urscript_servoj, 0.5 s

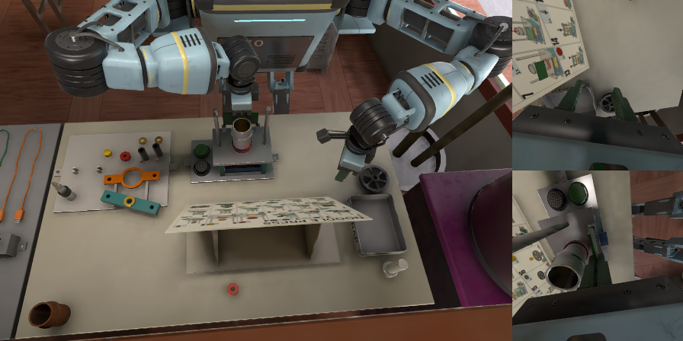R joints 129 26 -101 137 -84 77 19, 289 -78 157, 0 0 -100, -100 -1 0, 3. L joints 127 42 -107 112 96 -79 -47, 459 183 143, 0 0 -100, -91 42 0, 54. Torso joints 429. Base. Camera 808 -98 866, -44 6 -90, 7 100 4
servoj([2.2541, 0.4522, -1.7644, 2.3920, -1.4613, 1.3483, 0.3240]) # right
rq_move(247) # right
servoj([2.2180, 0.7338, -1.8602, 1.9595, 1.6743, -1.3774, -0.8125]) # left
rq_move(130) # left
set_torso([0.429])
set_base([0.000, 0.000, 0.0000])

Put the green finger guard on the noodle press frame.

servoj([2.2364, 0.4459, -1.7820, 2.3931, -1.4922, 1.3410, 0.3340]) # right
rq_move(255) # right
set_base([0.000, 0.000, -0.0002])
